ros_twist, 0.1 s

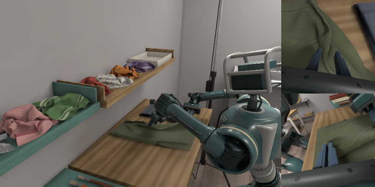R 401 -248 876, -17 94 -31, 98 18 0, 4. L 573 -101 849, 56 -18 -81, -29 -96 1, 33. Base. Camera -86 1028 1509, 52 -78 -33, -83 -56 1

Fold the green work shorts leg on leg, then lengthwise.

right_twist: {linear: {x: 0.000, y: 0.000, z: 0.000}, angular: {x: 0.00, y: 0.00, z: 0.00}}
right_gripper: {position: 0.003}
left_twist: {linear: {x: 0.006, y: -0.002, z: -0.048}, angular: {x: 0.00, y: 0.00, z: 0.00}}
left_gripper: {position: 0.033}
cmd_vel: {linear: {x: 0.000, y: 0.000}, angular: {z: 0.00}}
